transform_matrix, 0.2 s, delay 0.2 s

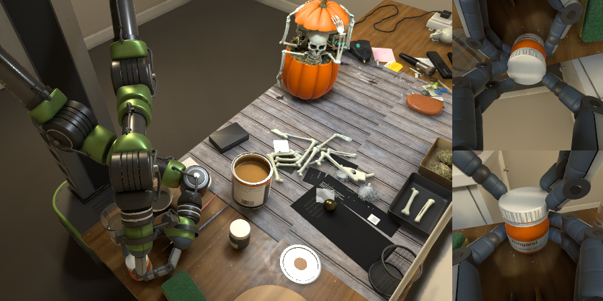R 607 -218 23, -11 -96 -24, -99 11 0, 44, tips 0 -31 145, 12 30 146, -12 31 146. L 607 -230 73, -16 -20 -97, 90 -43 -6, 38, tips 0 27 145, 12 -32 147, -12 -23 145. Camera 980 -337 801, -45 50 -75, 75 66 0
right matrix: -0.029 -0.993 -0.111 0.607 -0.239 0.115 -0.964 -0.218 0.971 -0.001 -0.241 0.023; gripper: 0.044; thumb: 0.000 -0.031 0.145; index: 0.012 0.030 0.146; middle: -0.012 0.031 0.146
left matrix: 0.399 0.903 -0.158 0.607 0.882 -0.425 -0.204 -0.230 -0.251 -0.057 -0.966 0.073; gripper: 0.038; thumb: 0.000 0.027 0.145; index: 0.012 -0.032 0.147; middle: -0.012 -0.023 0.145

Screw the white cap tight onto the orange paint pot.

right matrix: -0.027 -0.994 -0.104 0.607 -0.238 0.108 -0.965 -0.218 0.971 -0.002 -0.240 0.022; gripper: 0.029; thumb: 0.000 -0.005 0.136; index: 0.012 0.009 0.141; middle: -0.012 0.010 0.141
left matrix: 0.409 0.898 -0.161 0.606 0.877 -0.435 -0.203 -0.229 -0.252 -0.058 -0.966 0.073; gripper: 0.036; thumb: 0.000 0.028 0.145; index: 0.012 -0.033 0.147; middle: -0.012 -0.024 0.146
